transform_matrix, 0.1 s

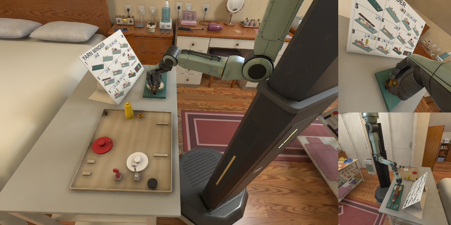R 432 233 78, 0 1 -100, 99 16 0, 16, tips 14 39 147, 32 73 149, 8 77 150, -13 49 74. Base. Camera -282 526 630, 62 -35 -70, -45 -89 5
matrix: -0.159 0.987 -0.002 0.432 0.987 0.159 0.005 0.233 0.005 -0.001 -1.000 0.078; gripper: 0.016; thumb: 0.014 0.039 0.147; index: 0.032 0.073 0.149; middle: 0.008 0.077 0.150; ring: -0.013 0.049 0.074
base: 0.000 0.000 0.000

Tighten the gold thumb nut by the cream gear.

matrix: 0.072 0.997 0.000 0.432 0.997 -0.072 0.000 0.232 0.000 0.000 -1.000 0.079; gripper: 0.001; thumb: 0.024 0.066 0.137; index: 0.029 0.059 0.144; middle: 0.007 0.060 0.143; ring: -0.013 0.050 0.071
